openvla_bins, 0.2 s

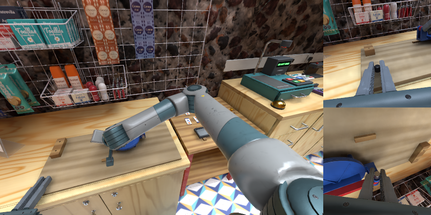R -287 166 640, -53 26 81, -84 -29 -45, 15. L -485 304 534, -10 -45 89, 100 -6 8, 15. Base. Camera 585, 0 -82 -57

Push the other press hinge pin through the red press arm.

128 128 128 128 128 128 0 132 114 128 116 139 125 0 128 128 128
